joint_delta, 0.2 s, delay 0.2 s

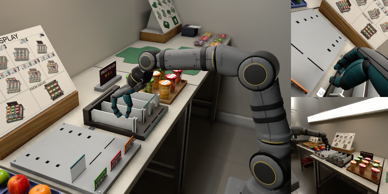R joints 27 14 20 90 6 47 -10, 543 -36 914, -10 10 -99, 99 1 -10, 17, tips 12 25 104, 18 54 105, 3 54 105. Torso joints 377. Base. Camera 135 700 1401, 36 -82 -45, -91 -41 2

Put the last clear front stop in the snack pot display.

R316511501498321456761499t500500500i500499500m500500500 B500500500
